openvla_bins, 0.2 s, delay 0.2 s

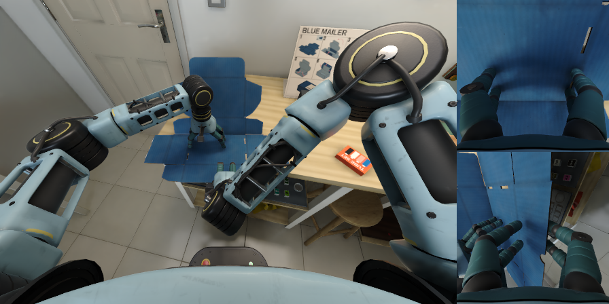R -5 81 512, 1 -15 99, 0 99 15, 31, tips 19 -24 131, 19 24 131, -19 24 131, -19 -24 131. L -83 -41 597, 0 56 83, -100 -1 1, 112, tips 19 65 131, 19 -64 131, -19 -64 131, -19 64 131. Base. Head 0 53. Camera 1267, 0 -60 -80

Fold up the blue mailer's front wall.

129 122 120 118 128 128 73 128 128 128 128 128 128 128 128 128 128 128 128 128 128 128 128 128 128 253 128 128 128 128 128 128 128 128 128 128 128 128 128 128 128 128 128
